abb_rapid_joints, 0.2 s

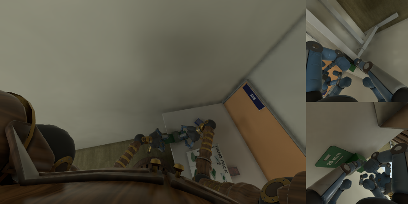R joints 39 -4 -24 82 27 -103 -129, 408 -174 41, -26 55 -79, -34 72 61, 13, tips 0 1 177, 34 0 132, 0 34 132, -34 0 132. L joints -11 -23 -6 91 45 -44 -75, 376 -31 15, 30 -64 -71, -31 64 -71, 14, tips 0 0 179, 34 0 132, 0 -34 132, -34 0 132. Torso joints 691. Base. Camera 99 14 1089, 51 10 -85, 20 -98 0
T_ROB_R: MoveAbsJ [39.0,-3.9,-24.2,82.1,27.2,-102.8,-129.2], vmax, fine, tool0;
T_ROB_R: g_MoveTo 13.2;
T_ROB_R: Set_thumb [0.0,1.4,177.3];
T_ROB_R: Set_index [34.1,0.1,132.0];
T_ROB_R: Set_middle [-0.1,34.2,132.0];
T_ROB_R: Set_ring [-33.9,0.1,132.0];
T_ROB_L: MoveAbsJ [-11.5,-23.4,-6.1,91.0,44.9,-44.2,-74.7], vmax, fine, tool0;
T_ROB_L: g_MoveTo 14.1;
T_ROB_L: Set_thumb [0.0,-0.1,178.6];
T_ROB_L: Set_index [34.4,0.1,131.9];
T_ROB_L: Set_middle [0.3,-33.8,132.2];
T_ROB_L: Set_ring [-34.5,-0.1,132.0];
Set_torso [691.1];
Set_base [0.0,0.0,0.0];

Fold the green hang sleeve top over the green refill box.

T_ROB_R: MoveAbsJ [38.9,-4.0,-24.2,81.9,26.9,-102.4,-129.2], vmax, fine, tool0;
T_ROB_R: g_MoveTo 32.7;
T_ROB_R: Set_thumb [0.0,-18.5,186.4];
T_ROB_R: Set_index [34.1,0.3,131.7];
T_ROB_R: Set_middle [-0.2,33.5,132.8];
T_ROB_R: Set_ring [-34.0,0.2,131.9];
T_ROB_L: MoveAbsJ [-11.1,-23.2,-7.6,94.2,41.8,-45.9,-70.4], vmax, fine, tool0;
T_ROB_L: g_MoveTo 14.0;
T_ROB_L: Set_thumb [0.0,-0.2,178.5];
T_ROB_L: Set_index [34.1,-0.1,132.4];
T_ROB_L: Set_middle [0.3,-33.9,132.1];
T_ROB_L: Set_ring [-33.9,-0.1,131.6];
